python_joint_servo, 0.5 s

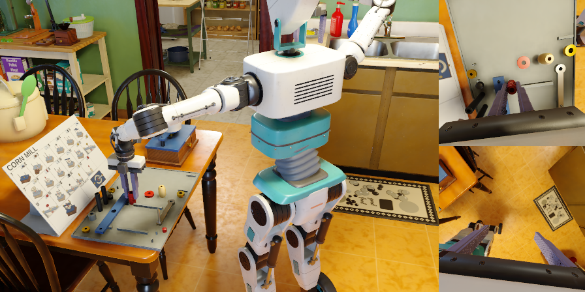R joints -9 128 32 100 -49 100 -152, 364 -355 1215, 0 0 -100, 0 -100 0, 128. L joints 81 101 -111 102 85 -60 -43, 268 563 807, 0 0 -100, -70 -71 0, 24. Torso joints 391. Base. Camera -1022 916 1732, 76 -43 -49, -51 -86 -3
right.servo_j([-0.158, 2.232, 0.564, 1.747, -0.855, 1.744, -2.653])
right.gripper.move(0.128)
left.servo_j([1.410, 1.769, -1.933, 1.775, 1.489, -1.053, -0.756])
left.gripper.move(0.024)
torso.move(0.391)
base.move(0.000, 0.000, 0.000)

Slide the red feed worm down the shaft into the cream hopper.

right.servo_j([-0.160, 2.232, 0.564, 1.746, -0.855, 1.743, -2.653])
left.servo_j([1.479, 1.805, -1.834, 1.854, 1.489, -1.225, -0.718])
left.gripper.move(0.000)
